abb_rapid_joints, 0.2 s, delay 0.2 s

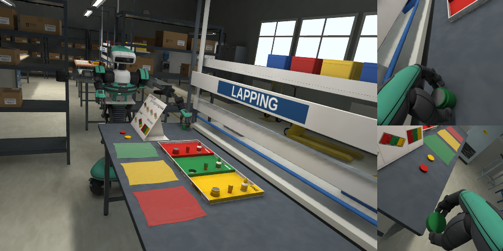R joints 93 82 -86 138 57 -71 63, 424 -236 989, 1 1 -100, 100 -2 1, 37, tips 15 19 124, 24 72 126, 6 71 125, -10 43 56, -22 42 51. L joints 69 46 -61 64 48 -59 38, 675 385 888, 1 0 -100, -95 -32 -1, 45, tips 15 -16 124, 24 -77 125, 6 -76 125, -10 -40 66, -22 -39 60. Torso joints 263. Base. Camera 2518 -611 1491, -84 47 -27, 46 88 11
T_ROB_R: MoveAbsJ [92.6,81.9,-86.3,138.0,57.4,-71.2,62.9], vmax, fine, tool0;
T_ROB_R: g_MoveTo 37.3;
T_ROB_R: Set_thumb [15.5,19.3,124.5];
T_ROB_R: Set_index [23.7,71.7,125.7];
T_ROB_R: Set_middle [6.1,71.4,125.3];
T_ROB_R: Set_ring [-10.2,42.8,56.1];
T_ROB_R: Set_little [-21.9,41.9,50.7];
T_ROB_L: MoveAbsJ [69.0,46.0,-60.7,63.8,47.7,-58.6,37.8], vmax, fine, tool0;
T_ROB_L: g_MoveTo 45.4;
T_ROB_L: Set_thumb [15.0,-16.0,124.2];
T_ROB_L: Set_index [23.7,-76.5,125.5];
T_ROB_L: Set_middle [5.9,-76.3,125.0];
T_ROB_L: Set_ring [-9.8,-40.1,66.5];
T_ROB_L: Set_little [-21.6,-38.9,59.8];
Set_torso [262.6];
Set_base [0.0,0.0,0.0];

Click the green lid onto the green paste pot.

T_ROB_R: g_MoveTo 22.3;
T_ROB_R: Set_thumb [16.9,35.3,121.4];
T_ROB_R: Set_index [22.7,63.5,123.5];
T_ROB_R: Set_middle [6.0,64.1,123.3];
T_ROB_R: Set_ring [-10.5,42.3,55.9];
T_ROB_R: Set_little [-21.5,41.9,50.6];
T_ROB_L: g_MoveTo 32.9;
T_ROB_L: Set_thumb [15.1,-22.2,124.2];
T_ROB_L: Set_index [23.6,-68.6,125.5];
T_ROB_L: Set_middle [5.9,-69.5,125.0];
T_ROB_L: Set_ring [-9.8,-40.2,66.9];
T_ROB_L: Set_little [-21.4,-38.9,59.9];
Set_base [0.1,-0.1,0.0];
